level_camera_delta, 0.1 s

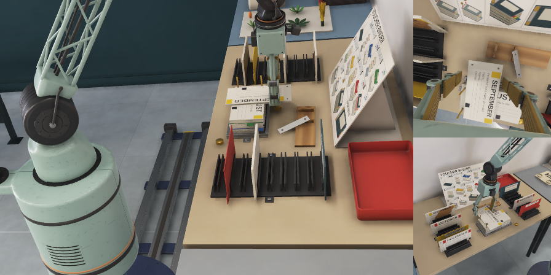R 107 856 1511, 0 99 12, -12 12 -99, 126. Camera 942, -8 56 83, 99 13 0

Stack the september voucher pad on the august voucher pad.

R510506497487499500500
